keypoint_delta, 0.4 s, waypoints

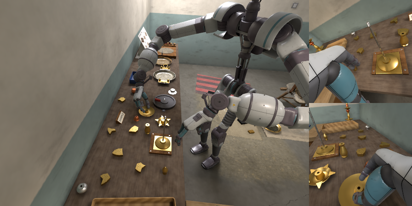R -36 804 970, 47 82 -32, -57 0 -82, 21, tips 21 29 153, 22 86 155, 9 55 93. L 212 696 614, 0 100 0, 90 0 43, 119, tips 22 14 152, 30 -130 154, 6 -130 154. Base. Camera 839, 2 61 79, 100 -4 0

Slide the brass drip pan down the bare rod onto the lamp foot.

R501506499503500504498500497t500500500i500500500m500500500 L500500500 B500500500
